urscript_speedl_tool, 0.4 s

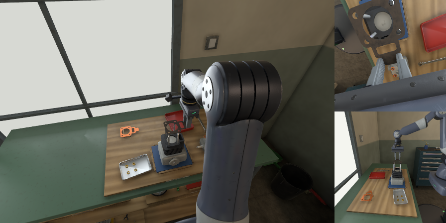R 90 510 511, 0 100 -1, -25 1 97, 27. Base. Camera 758, 0 65 76, 100 0 0

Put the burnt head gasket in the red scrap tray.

speedl(in_tool([-0.020, 0.067, -0.033, 0.00, 0.00, 0.39]), a=5)
rq_move(255)
set_base([0.000, 0.000, 0.000])
